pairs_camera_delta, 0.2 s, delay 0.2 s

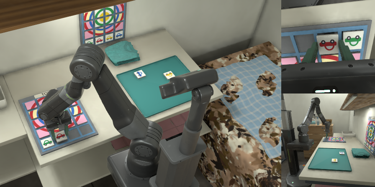R -367 189 1737, -3 72 69, -88 31 -36, 50. Base. Camera 1473, 7 -67 -74

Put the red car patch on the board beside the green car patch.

position x=-1 y=+8 z=+9 grip=-3 | base forward=+0 left=+0 turn_left=+0.0
